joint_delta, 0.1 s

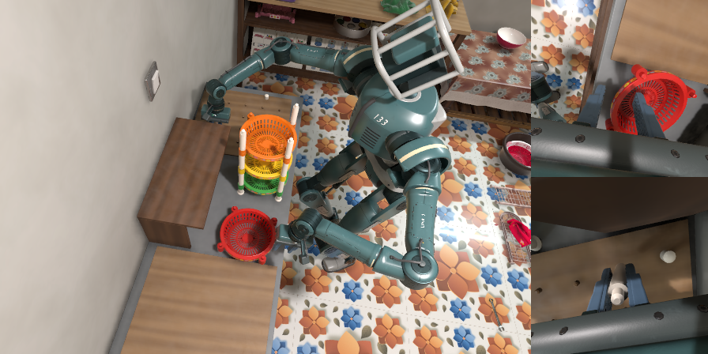R joints 79 43 -94 64 97 -68 -49, 580 -296 74, 8 18 -98, 93 -37 0, 19. L joints 81 65 -92 112 -105 71 -59, 460 278 128, 23 -7 -97, 92 -32 24, 40. Torso joints 341. Base. Camera 714 675 1219, -20 -52 -83, -96 25 8

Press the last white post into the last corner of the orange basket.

R547522515544503445528481 L501500501500501501500500 B500500500
